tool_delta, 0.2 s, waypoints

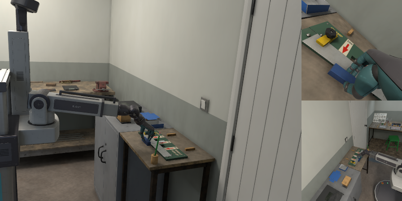R 24 709 1772, -1 100 0, 92 1 39, 20, tips 15 27 122, 24 63 123, 6 63 122, -8 29 64, -17 31 56. Base. Camera 739, 2 24 97, 100 -7 0

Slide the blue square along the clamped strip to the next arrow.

R500502501500500500499t500499500i500501500m500501500r500500501l501500500
